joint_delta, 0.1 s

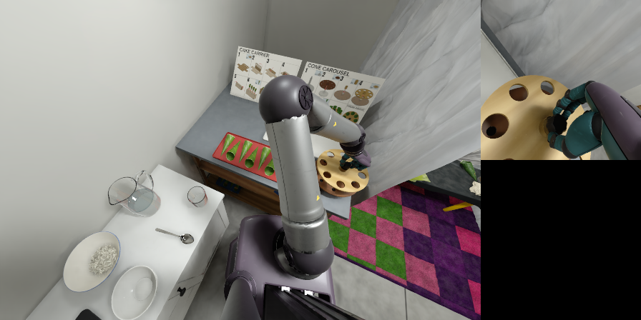R joints -28 45 -66 115 19 25 46, 431 -256 148, 0 1 -100, 8 -100 -1, 25, tips 15 25 124, 24 65 125, 6 65 125, -9 40 60, -21 40 54. Torso joints 708. Base. Head 8 58. Camera 10 163 759, 52 7 -85, 14 -99 0

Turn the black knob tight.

R488664415371560795778485t500516496i499492498m500492497r499501497l500501498 B500500500
